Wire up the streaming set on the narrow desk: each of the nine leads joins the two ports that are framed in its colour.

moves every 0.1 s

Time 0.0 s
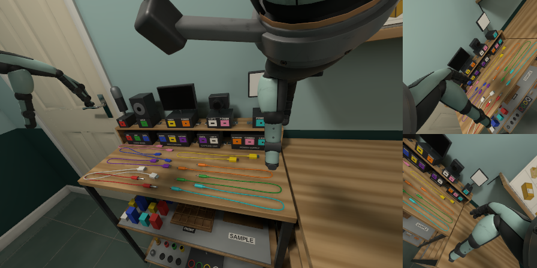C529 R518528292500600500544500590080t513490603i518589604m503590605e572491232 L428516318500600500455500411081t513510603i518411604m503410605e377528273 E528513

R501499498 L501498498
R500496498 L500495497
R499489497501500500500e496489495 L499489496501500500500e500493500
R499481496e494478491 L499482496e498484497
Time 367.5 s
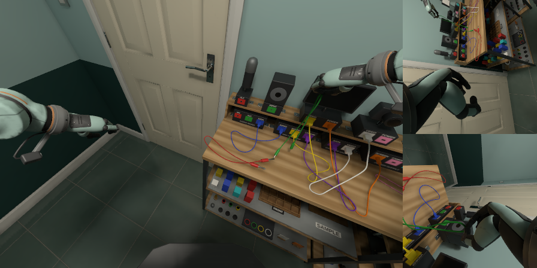C548 R583561344524581554409500541000t515531591i516541592m505537554e630538252 L425585325483590541407500462011t514477590i515444591m506463562e369526243 E500541

R479531512497501501500t501505498i501495497
R476529512498501502500t501506497i501495496
R474527512498501502500t501504498i501496497
R473527511497500501500t501505498i501495497
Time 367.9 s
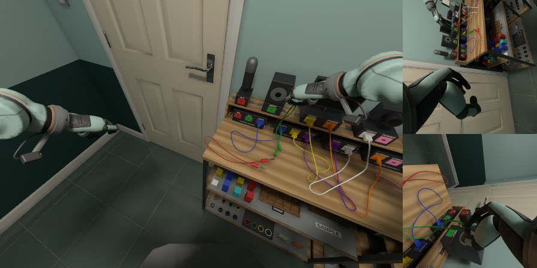C548 R573575350523583550410500543000t515531591i517541592m505537554e627549263 L425585325483590541407500462011t514477590i515444591m506463562e369526243 E500541

R473526511497499501500t500506497i500494496m500500499
R473526511498500502500t500505498i500495497
R472526511498500502500t500506497i500495496
R472526512498500501500i500494496
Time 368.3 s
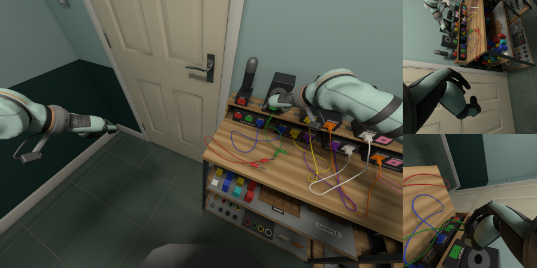C548 R561587355522586546410500543000t515531591i517541592m505537554e621559274 L425585325483590541407500462011t514477590i515444591m506463562e369526243 E500541

R472526512498500501500t501507496i501493495
R472525511t501508496m500501499
R472525511499500501500t501509495i502492494
R472526511498500501500
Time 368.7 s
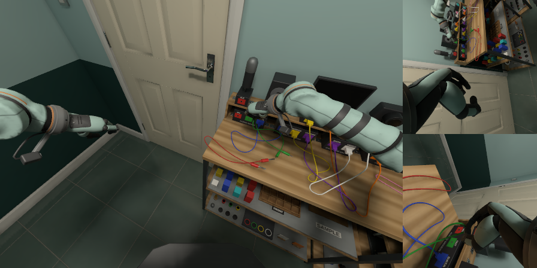C548 R547601361520588543410500543000t515531591i516541592m505538553e611568283 L425585325483590541407500462011t514477590i515444591m506463562e369526243 E500541

R473526511
R473525511499500501500
R472525511499500501500
R473525511499500501500
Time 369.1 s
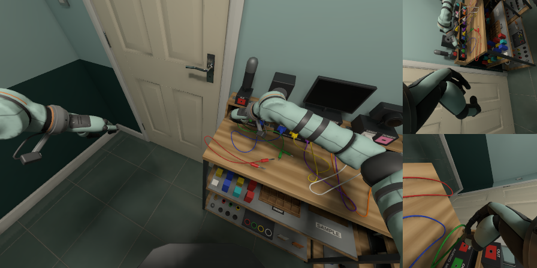C548 R535613366519589540410500543000t515531591i516541592m505538553e600576289 L425585325483590541407500462011t514477590i515444591m506463562e369526243 E500541

R474525510499500501500
R476523510
R478521509
R480519508
